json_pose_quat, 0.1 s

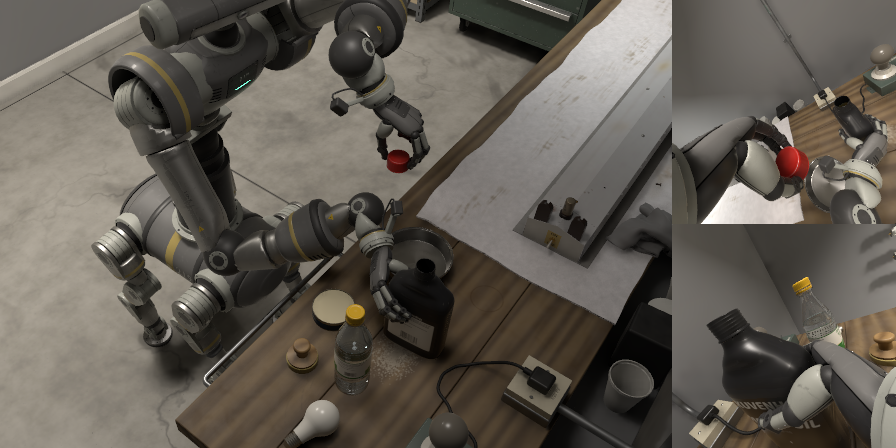R 778 -154 118, 94 7 -34, 7 -100 0, 62, tips 13 2 105, 18 77 106, 3 76 105, -10 76 102, -23 75 92. L 654 -52 321, 0 0 -100, -95 -30 0, 33, tips 13 -16 104, 20 -62 105, 6 -62 105, -8 -36 47, -18 -35 43. Camera 1106 -824 1106, -41 54 -73, 79 61 1
{"right": {"position": [0.778, -0.154, 0.118], "rotation": [0.020, -0.819, -0.028, -0.573], "gripper": 0.062, "thumb": [0.013, 0.002, 0.105], "index": [0.018, 0.077, 0.106], "middle": [0.003, 0.076, 0.105], "ring": [-0.010, 0.076, 0.102], "little": [-0.023, 0.075, 0.092]}, "left": {"position": [0.654, -0.052, 0.321], "rotation": [0.000, 0.807, -0.591, -0.002], "gripper": 0.033, "thumb": [0.013, -0.016, 0.104], "index": [0.020, -0.062, 0.105], "middle": [0.006, -0.062, 0.105], "ring": [-0.008, -0.036, 0.047], "little": [-0.018, -0.035, 0.043]}}

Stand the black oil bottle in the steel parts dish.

{"right": {"gripper": 0.055, "thumb": [0.013, 0.005, 0.105], "index": [0.018, 0.073, 0.106], "middle": [0.003, 0.071, 0.105], "ring": [-0.010, 0.071, 0.102], "little": [-0.023, 0.074, 0.092]}, "left": {"gripper": 0.019, "thumb": [0.014, -0.026, 0.102], "index": [0.020, -0.057, 0.104], "middle": [0.005, -0.058, 0.104], "ring": [-0.008, -0.036, 0.048]}}
